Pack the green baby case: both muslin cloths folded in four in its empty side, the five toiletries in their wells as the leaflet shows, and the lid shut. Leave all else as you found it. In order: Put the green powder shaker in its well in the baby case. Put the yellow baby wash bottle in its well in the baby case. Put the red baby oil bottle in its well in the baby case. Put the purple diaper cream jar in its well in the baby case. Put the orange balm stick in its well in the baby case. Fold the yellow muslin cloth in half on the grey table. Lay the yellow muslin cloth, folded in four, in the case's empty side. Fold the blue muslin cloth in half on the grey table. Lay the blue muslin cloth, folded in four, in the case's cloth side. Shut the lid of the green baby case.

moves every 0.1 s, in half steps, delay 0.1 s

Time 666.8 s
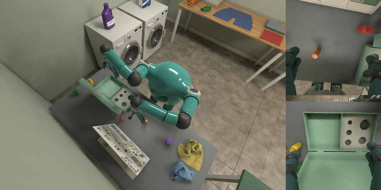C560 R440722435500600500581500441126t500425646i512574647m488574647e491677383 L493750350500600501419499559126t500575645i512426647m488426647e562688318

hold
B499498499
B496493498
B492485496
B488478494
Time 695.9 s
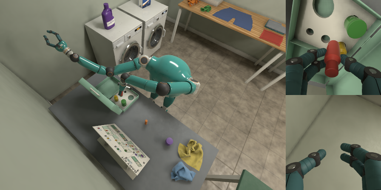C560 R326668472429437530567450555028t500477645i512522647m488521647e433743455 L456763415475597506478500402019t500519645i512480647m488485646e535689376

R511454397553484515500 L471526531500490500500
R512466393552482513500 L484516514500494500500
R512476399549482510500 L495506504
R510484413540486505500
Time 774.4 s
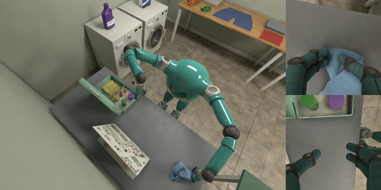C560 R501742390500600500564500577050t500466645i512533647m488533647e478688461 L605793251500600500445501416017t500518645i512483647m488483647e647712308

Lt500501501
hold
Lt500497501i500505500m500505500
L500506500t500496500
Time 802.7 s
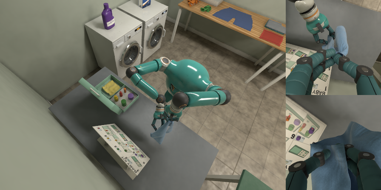C560 R537752323496561421597521511004t500488645i512509647m488509647e484705420 L544695324500600500588500453000t500507645i512496646m488495647e612660345

Rt500505500i500494500m500494500
R500500500
Rt500505500i500495500m500495500
Rt500506499
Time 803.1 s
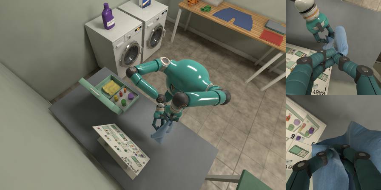C560 R537752323496561421597521511000t500491646i512504647m488505648e484705420 L544694324500600500588500453000t500507645i512496646m488495647e612660345

Rt500507499
Rt500506497i500494497m500494497
Rt500510495i500491496m500490496
Rt500514493i500487494m500487494
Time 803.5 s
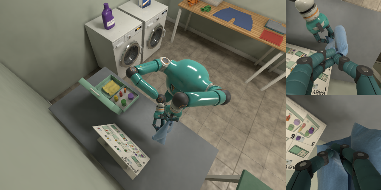C560 R537752323496561421597521511000t500492647i512503647m488505648e484705420 L544694324500600500588500453000t500507645i512496646m488495647e612660345

Ri500488495
hold
hold
hold
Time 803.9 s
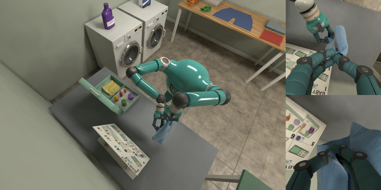C560 R537752323496561421597521511000t500492646i512501647m488505648e484705420 L544694324500600500588500453000t500507645i512496646m488495647e612660345

hold
hold
hold
hold
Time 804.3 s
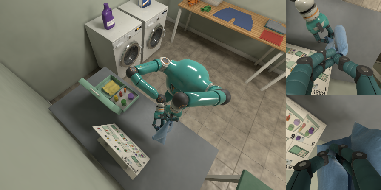C560 R537752323496561421597521511000t500492646i512501647m488505648e484705420 L544694324500600500588500453000t500507645i512496646m488495647e612660345

hold
hold
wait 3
R500490518504498500500 L512492507499510498500
R498478538510494502500 L523486516499520498500
